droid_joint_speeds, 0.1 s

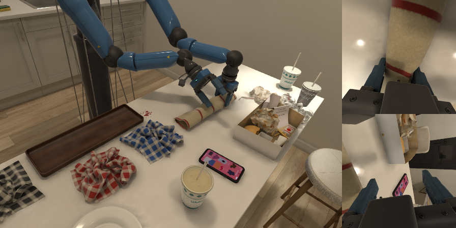R joints -35 27 77 -38 -55 -46, 697 78 1046, 88 -1 -48, 48 -2 88, 94. L joints 1 40 57 0 -98 -95, 660 230 944, 0 0 -100, -100 7 0, 52. Torso joints 753. Base. Camera 1044 -642 1560, -49 61 -63, 73 68 9

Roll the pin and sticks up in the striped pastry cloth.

[0.12, 0.05, 0.25, 0.59, -0.62, -0.47, 0.00, 0.00, 0.00, 0.00, 0.00, 0.00, 0.00, 0.55, 0.000, 0.000, 0.000, 0.00]
